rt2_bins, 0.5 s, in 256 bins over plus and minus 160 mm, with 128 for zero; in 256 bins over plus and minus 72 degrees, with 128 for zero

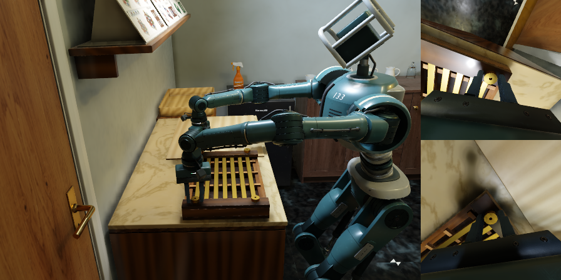R 617 -157 75, 0 0 -100, -41 -91 0, 33. L 617 223 75, 0 0 -100, 99 15 0, 33. Base. Camera 511 1215 708, 4 -92 -39, -100 -3 -4

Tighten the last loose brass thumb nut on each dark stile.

0 128 128 128 128 128 191 206 128 128 128 127 127 191 206 128 128 128
